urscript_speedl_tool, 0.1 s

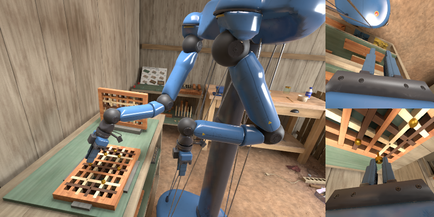R -309 518 598, -43 86 -28, 57 2 -82, 16. L 114 530 561, 0 100 0, 11 0 -99, 24. Base. Camera 1472, 2 38 92, 100 -6 0

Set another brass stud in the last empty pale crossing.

speedl(in_tool([-0.021, 0.095, 0.113, -0.04, 0.05, -0.06]), a=5) # right
rq_move(254) # right
speedl(in_tool([0.000, 0.000, 0.000, 0.00, 0.00, 0.00]), a=5) # left
rq_move(190) # left
set_base([0.000, 0.000, 0.00])
